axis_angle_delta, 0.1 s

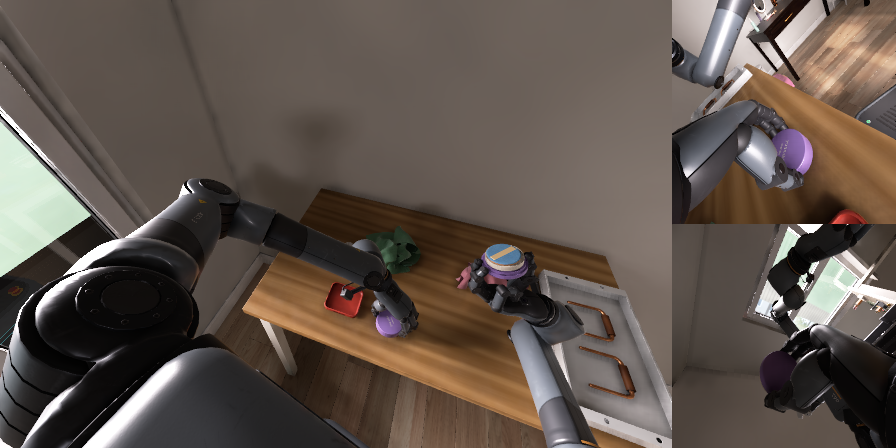R 510 -84 324, 0 36 93, -54 79 -30, 63, tips 18 8 124, 27 88 125, 6 88 124, -14 43 56. L 442 64 25, 0 0 -100, 6 100 0, 65, tips 17 -5 124, 27 -87 125, 6 -88 125, -16 -81 121. Camera 118 41 718, 59 35 -73, 52 -86 0

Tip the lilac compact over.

right position: 0.0 0.0 0.0; rotation: 0.05 -0.81 -0.59 0.1; gripper: 4.8; thumb: 0.3 3.8 -0.8; index: -0.1 -1.9 -0.2; middle: -0.1 -2.1 -0.4; ring: 0.0 0.0 0.0
left position: 0.0 0.1 -0.2; rotation: 0.38 0.69 0.62 0.1; gripper: 6.7; thumb: 0.0 0.1 0.0; index: 0.0 -0.2 0.0; middle: 0.0 -0.2 0.0; ring: 0.0 -0.2 0.0
